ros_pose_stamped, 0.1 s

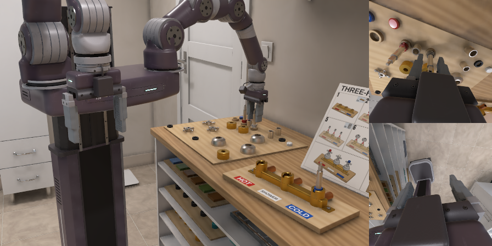R 358 -206 260, 0 0 -100, 0 -100 0, 94. L 61 658 61, 0 -1 -100, 99 -13 0, 38. Base. Camera 1023 -536 491, -73 62 -29, 65 76 -1
right_pose: {position: {x: 0.3576, y: -0.2057, z: 0.2604}, orientation: {x: 1.000, y: 0.000, z: -0.001, w: 0.001}}
right_gripper: {position: 0.0940}
left_pose: {position: {x: 0.0609, y: 0.6584, z: 0.0610}, orientation: {x: 0.753, y: 0.658, z: -0.004, w: 0.001}}
left_gripper: {position: 0.0381}
base: {forward: 0.0000, left: 0.0000, turn_left: 0.000}

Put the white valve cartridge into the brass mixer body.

right_pose: {position: {x: 0.3578, y: -0.2055, z: 0.2604}, orientation: {x: 1.000, y: 0.000, z: 0.000, w: 0.000}}
left_pose: {position: {x: 0.0612, y: 0.6582, z: 0.0610}, orientation: {x: 0.753, y: 0.658, z: -0.005, w: 0.002}}
left_gripper: {position: 0.0001}
